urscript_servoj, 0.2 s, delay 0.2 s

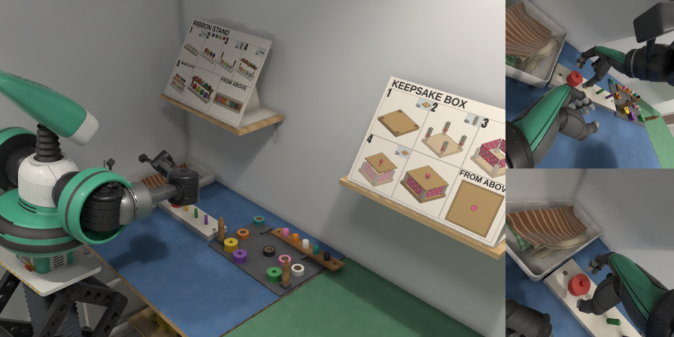R joints 85 5 -97 68 48 -59 69, 591 103 73, -1 3 -100, 99 17 0, 61, tips 15 9 124, 24 85 125, 7 85 125, -10 40 66, -22 39 59. L joints 0 13 5 108 74 -63 29, 460 107 90, -6 -97 -24, -96 -1 26, 22, tips 15 -28 124, 21 -66 126, 4 -66 125, -13 -66 122, -27 -68 109. Torso joints 244. Base. Camera -641 -1279 1165, 68 56 -47, 64 -77 1
servoj([1.4898, 0.0794, -1.6930, 1.1948, 0.8323, -1.0334, 1.2072]) # right
rq_move(93) # right
set_thumb([0.015, 0.009, 0.124]) # right
set_index([0.024, 0.085, 0.125]) # right
set_middle([0.007, 0.085, 0.125]) # right
set_ring([-0.010, 0.040, 0.066]) # right
set_little([-0.022, 0.039, 0.059]) # right
servoj([-0.0006, 0.2251, 0.0803, 1.8799, 1.2835, -1.1037, 0.5022]) # left
rq_move(196) # left
set_thumb([0.015, -0.028, 0.124]) # left
set_index([0.021, -0.066, 0.126]) # left
set_middle([0.004, -0.066, 0.125]) # left
set_ring([-0.013, -0.066, 0.122]) # left
set_little([-0.027, -0.068, 0.109]) # left
set_torso([0.244])
set_base([0.000, 0.000, 0.0000])

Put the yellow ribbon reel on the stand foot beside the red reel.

servoj([1.5739, 0.3396, -1.6777, 1.5134, 0.8527, -1.1416, 1.2802]) # right
rq_move(92) # right
set_ring([-0.010, 0.040, 0.065]) # right
set_little([-0.021, 0.039, 0.059]) # right
servoj([-0.0001, 0.2261, 0.0811, 1.8856, 1.2826, -1.1050, 0.5070]) # left
set_index([0.021, -0.065, 0.125]) # left
set_torso([0.242])
set_base([0.000, 0.000, -0.0003])
